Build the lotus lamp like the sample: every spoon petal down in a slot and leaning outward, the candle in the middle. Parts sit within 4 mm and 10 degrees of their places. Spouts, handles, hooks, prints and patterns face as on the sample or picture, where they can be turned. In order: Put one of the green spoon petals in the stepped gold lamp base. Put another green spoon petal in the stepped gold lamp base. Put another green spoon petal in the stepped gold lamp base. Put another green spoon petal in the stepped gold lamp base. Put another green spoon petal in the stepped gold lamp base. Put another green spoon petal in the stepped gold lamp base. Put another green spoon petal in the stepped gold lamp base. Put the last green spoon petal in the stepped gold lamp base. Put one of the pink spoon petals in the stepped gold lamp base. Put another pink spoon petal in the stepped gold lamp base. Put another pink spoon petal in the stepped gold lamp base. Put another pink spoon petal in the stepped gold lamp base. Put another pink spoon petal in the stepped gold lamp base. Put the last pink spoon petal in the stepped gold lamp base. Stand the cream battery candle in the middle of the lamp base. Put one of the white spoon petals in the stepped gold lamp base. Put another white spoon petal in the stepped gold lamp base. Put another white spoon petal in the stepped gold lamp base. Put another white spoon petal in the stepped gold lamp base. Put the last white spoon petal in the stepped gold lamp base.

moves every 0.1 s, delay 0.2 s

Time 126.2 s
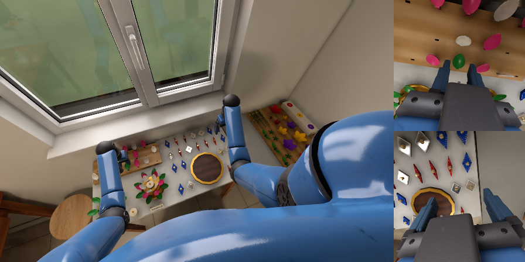C557 R540689376500600500594500534094e546646298 L396715333497600509594500535037e432648255

L500514499
L500507500500500500497
L500502500
L500500500500500500497
hold
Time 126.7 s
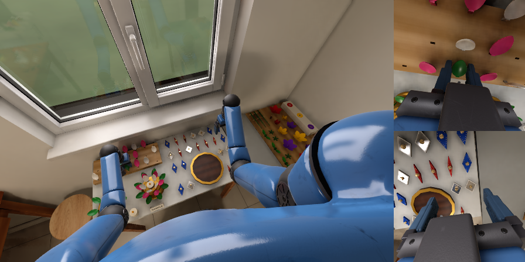C557 R540689376500600500594500534094e546646298 L396723333497600509594500535031e431647257

L500500500500500500497
hold
L500499500500500500497
hold
hold
L500500500500500500497
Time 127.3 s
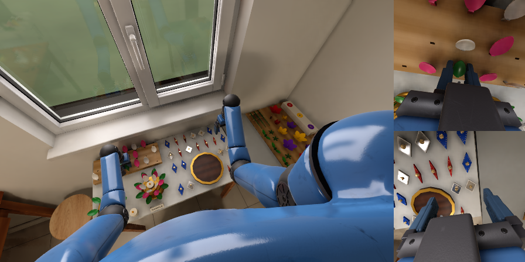C557 R540689376500600500594500534094e546646298 L396723333497600508594500535025e431647257

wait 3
L500497500
L500494500
L500491500
L500486500
L500476497500495500500
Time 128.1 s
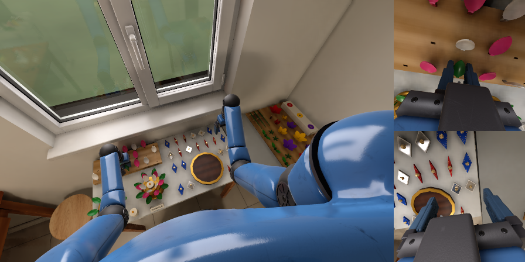C557 R540689376500600500594500534094e546646298 L396721333497600508594500535024e432647257

L500468491500489500500
L499474483500479500500
L498485476500470500500
L497494473501466500500
L497498473501465500500
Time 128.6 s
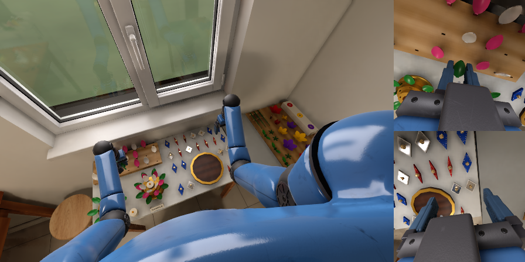C557 R540689376500600500594500534094e546646298 L396708328495600508583500556024e434650250

L498500473500465500500
L498501473500465501500
L498500473500465501500
L498500473500465500500
L498500473500466500500
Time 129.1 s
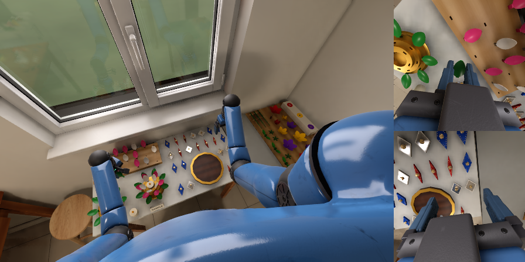C557 R540689376500600500594500534094e546646298 L395707313490599504530499595024e439653239

L499500473500466501500
L499500473500465501500
L498500473500465500500
L499500473499465500500
L499500473499466501500
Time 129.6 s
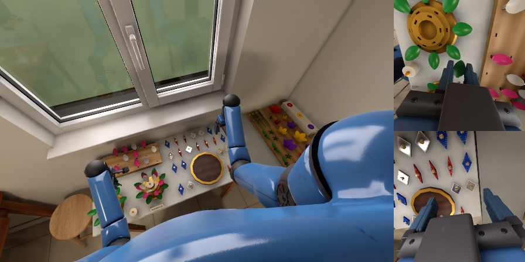C557 R540689376500600500594500534094e546646298 L394707298489599497464499593024e443654231

L499500473500466501500
L499500473500465500500
L499500473499465500500
L500500473499466500500
L500500474499466501500
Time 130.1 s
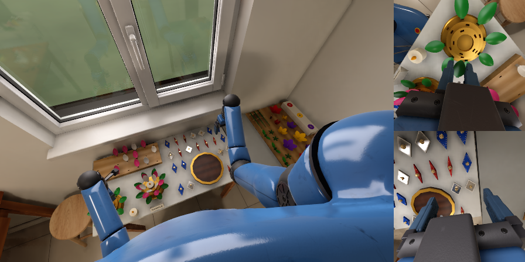C557 R540689376500600500594500534094e546646298 L393707283493599490414499551024e447654225

L500499474499466501500
L500500473499465500500
L499502474499466500500
L500509477499470500500
L500515482499475500500
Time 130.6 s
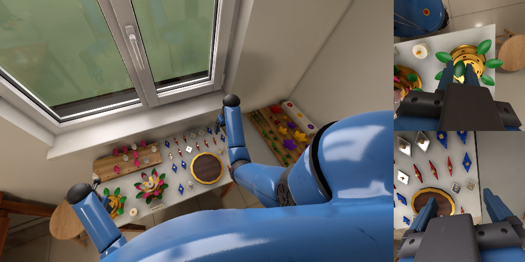C557 R540689376500600500594500534094e546646298 L393708268501599486401499486024e451654221

L500517490499486500500
L500514497
L500508499
hold
L500500500
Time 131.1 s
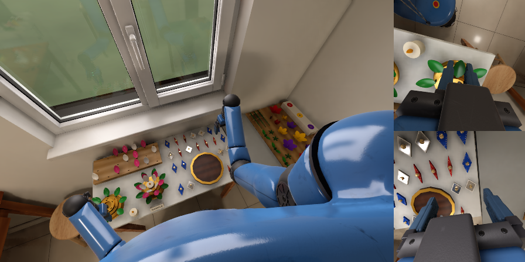C557 R540689376500600500594500534094e546646298 L393715261505599486409499458024e453654220

hold
L500500500
L500504500500500499500
L500508500499500498500
L500509500498500497500
L500510500
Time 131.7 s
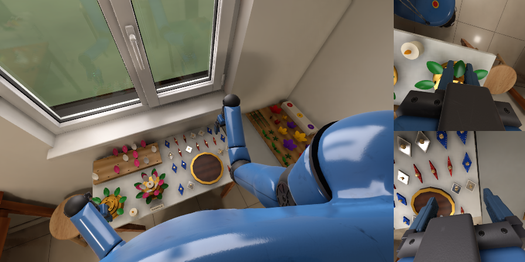C557 R540689376500600500594500534094e545646298 L393717261506599486409500458024e452654221

L499509500500500499500
L500508500
L501507500
L500506500
hold
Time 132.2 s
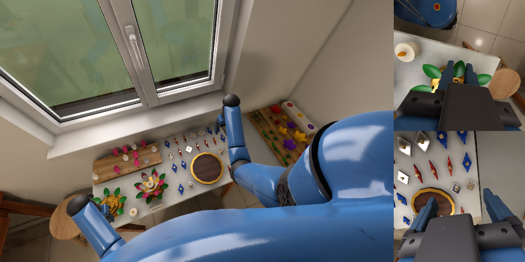C557 R540689376500600500594500534094e546646298 L393722261509598484409501458024e451654222

hold
hold
L500500499500500500513
hold
hold
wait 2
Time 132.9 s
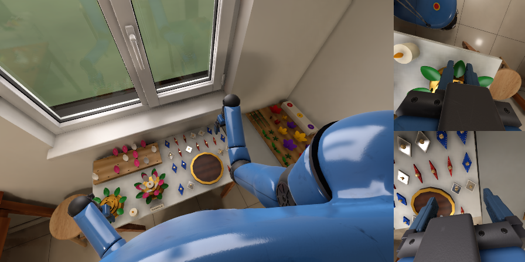C557 R540689376500600500594500534094e546646298 L393723261509598484409501458025e451654222

hold
L501495501
L501487502500501500500
L502480508499508500500
L504476519498520499500
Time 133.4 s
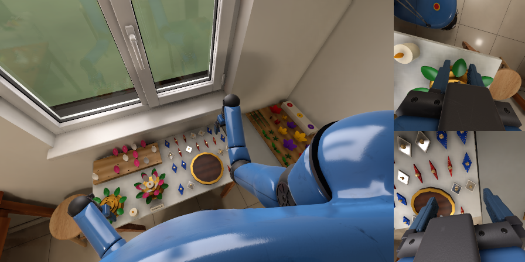C557 R540689376500600500594500534094e546646298 L394721261509598484409501458037e451654222

L506481529497528499500
L507490534496532500500
L507497535496534500500
L507499535496534500500
L506499535497533501500
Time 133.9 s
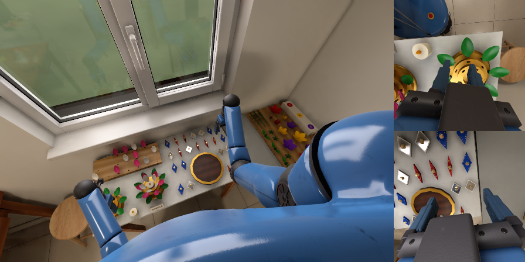C557 R540689376500600500594500534094e546646298 L396712275500597477400500503037e445654227

L506498535497533501500
L507498536497534501500
L506499537498534502500
L506499537498533503500
L507498537498533503500
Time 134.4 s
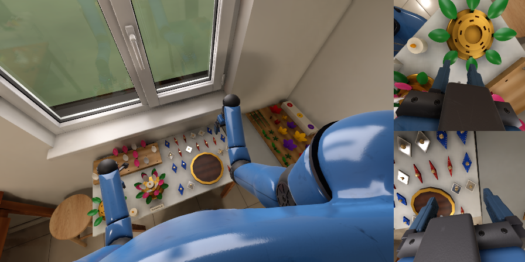C557 R540689376500600500594500534094e546646298 L400712295481595476423501564037e442653237

L507498538499534503500
L507499538499534503500
L507498538500533503500
L508498538500533503500
L508498539500534504500
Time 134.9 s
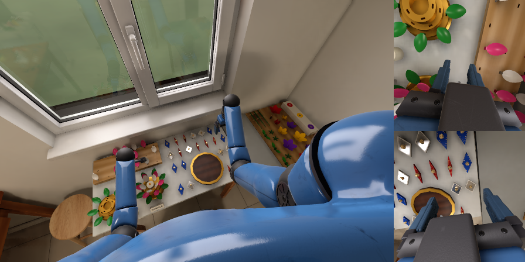C557 R540689376500600500594500534094e546646298 L403711316464593491477501597037e442652244

L508499539501534504500
L509498540502534503500
L510498540502534503500
L510498539502534503500
L510498539503534502500
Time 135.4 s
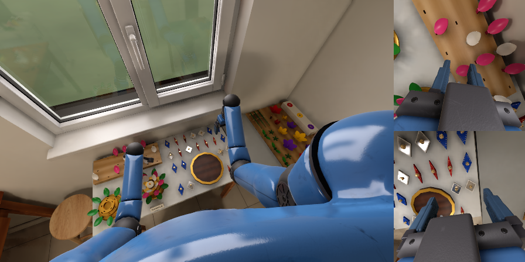C557 R540689376500600500594500534094e546646298 L408710338460590518541500591037e443650250

L511498538503534502500
L511499538503534502500
L510500532503528502500
L507503522503520501500
L504504512501511500500
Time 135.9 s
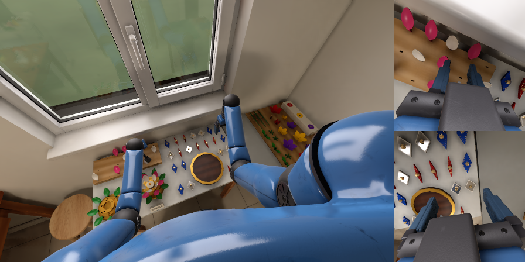C557 R540689376500600500594500534094e546646298 L414710360476587543588500548037e441648257

L501501504500504500500
hold
hold
hold
hold
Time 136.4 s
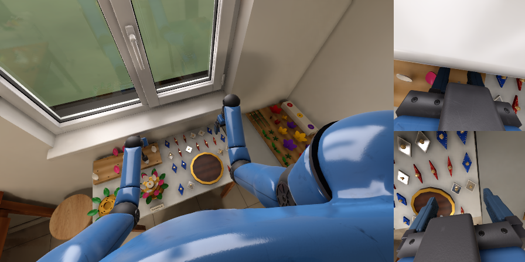C557 R540689376500600500594500534094e546646298 L415711365482586547594500535037e440647259

L500507501
L500514502
L498517505
L497517509500500500497
L496515510
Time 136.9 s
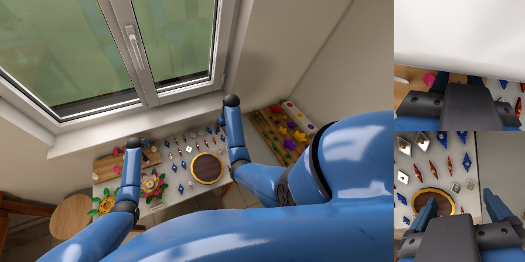C557 R540689376500600500594500534094e546646298 L415716366482586547594500535037e440646262

L497512508
L499507504
L500502501500500500497
hold
L500499499500500500497
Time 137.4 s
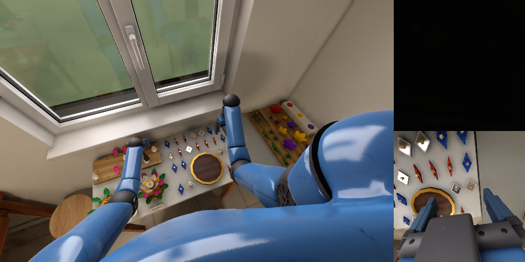C557 R540689376500600500594500534094e546646298 L414722369482586547594500535031e438643268

hold
L500500500500500500497
hold
L500500500500500500497
hold
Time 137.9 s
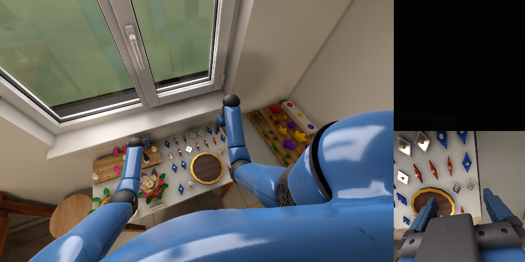C557 R540689376500600500594500534094e546646298 L414722369482586547594500535027e438643268

hold
L500497499503500501497
L501494498507500502500
L501490497510500504500
L502484495512500504500
L504475488509500503500
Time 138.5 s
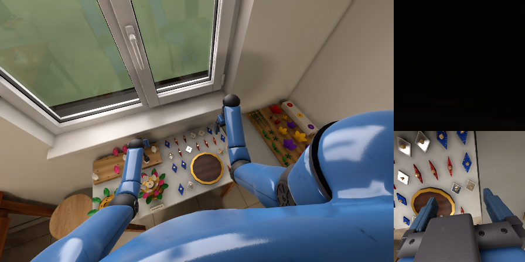C557 R540689376500600500594500534094e546646298 L414720369480582553594500535024e440646262

L505468481503501501500
L502470476500504500500
L496477471499508500500
L489487460498514500500
L484495451497519500500
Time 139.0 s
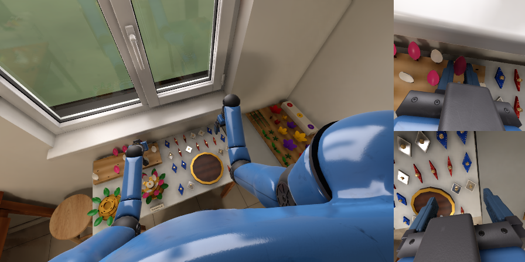C557 R540689376500600500594500534094e545646298 L415706359480576562595500531024e442652243

L482499446497521500500
L482501445497521500500
L482501445497521500500
L482501445497521501500
L482502445497521501500
